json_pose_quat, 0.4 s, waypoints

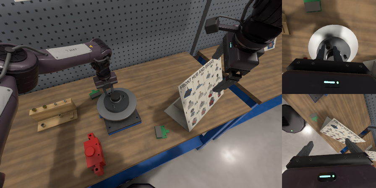R 444 -236 454, 29 0 -96, 94 -19 28, 110. L 621 180 147, 0 0 -100, 41 -91 1, 27. Base. Head 0 50. Camera 134 -2 724, 63 0 -77, 0 -100 0
{"right": {"position": [0.444, -0.236, 0.454], "rotation": [0.093, 0.764, 0.628, 0.113], "gripper": 0.110}, "left": {"position": [0.621, 0.180, 0.147], "rotation": [0.003, 0.978, 0.209, 0.002], "gripper": 0.027}, "base": [0.000, 0.000, 0.000], "head": [-0.001, 0.879]}

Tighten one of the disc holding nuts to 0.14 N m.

{"right": {"position": [0.444, -0.235, 0.454]}, "left": {"position": [0.621, 0.182, 0.143], "rotation": [0.000, 0.842, 0.539, 0.002]}}
